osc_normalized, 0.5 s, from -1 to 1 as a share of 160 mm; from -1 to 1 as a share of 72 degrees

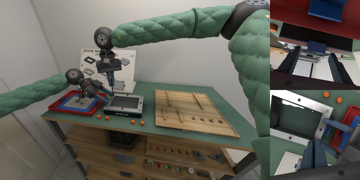R 619 55 143, -1 -1 -100, -28 96 0, 3. L 618 79 55, -23 -80 -56, 96 -28 0, 60. Base. Camera 149 -9 379, 85 -11 -51, -13 -99 0

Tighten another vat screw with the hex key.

[0.039, 0.122, -0.052, 0.001, -0.002, 0.150, 1.00, 0.003, -0.001, 0.006, 0.000, 0.000, 0.000, -0.09, 0.000, 0.000, 0.000]
